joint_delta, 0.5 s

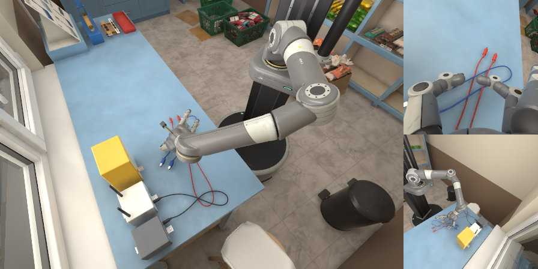R joints -35 83 -69 91 15 69 139, 552 -257 809, -35 -62 -70, -94 24 26, 22, tips 0 -24 158, 30 125 157, 0 21 160, -30 124 157. Torso joints 721. Camera 896 117 1561, -46 -29 -84, -53 85 0

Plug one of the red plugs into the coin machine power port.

R577525484509527553565501t500500500i500500500m500500500r500500500
